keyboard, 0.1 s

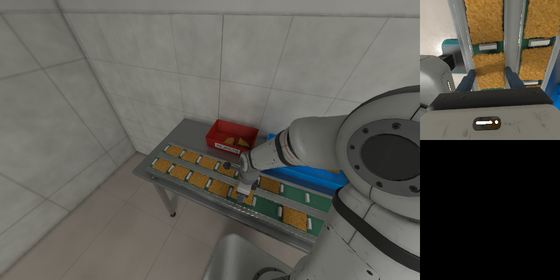R 143 602 292, 0 100 -1, 40 0 92, 69. Base. Head 29 44. Camera 686, 0 69 72, 100 0 0

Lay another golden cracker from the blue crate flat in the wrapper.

> d1 f6 x2
